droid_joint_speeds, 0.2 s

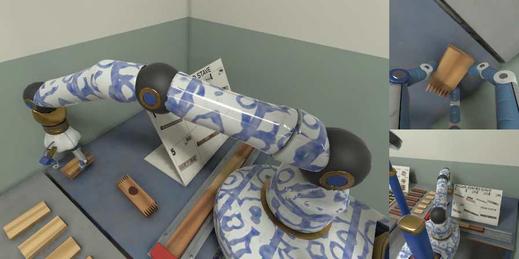R joints -23 72 5 40 -5 65 12, 660 282 36, 6 4 -100, 97 25 6, 51, tips 0 -37 146, 26 18 145, -26 18 146. Torso joints 587. Base. Camera 106 344 556, 47 -59 -66, -76 -65 5

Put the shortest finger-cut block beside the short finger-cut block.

[0.13, -0.53, -0.10, 0.70, 0.10, -0.14, 0.44, 0.75, 0.000, 0.000, 0.000, 0.000, 0.000, 0.000, 0.000, 0.000, 0.000, 0.000, 0.000, 0.000, 0.00]
